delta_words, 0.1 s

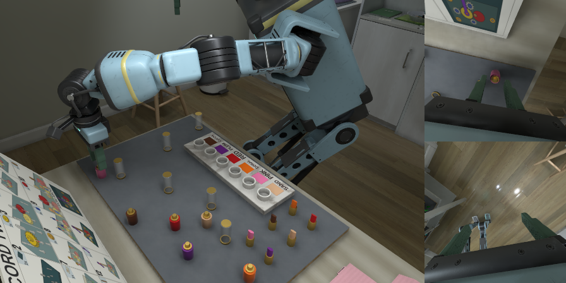R -144 369 1461, 0 100 0, -6 0 100, 110. L -293 548 667, 1 100 0, -62 0 78, 38. Base. Camera 614, 0 59 81, 100 0 0

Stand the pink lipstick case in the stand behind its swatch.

R right 0 L down 19 B500500500
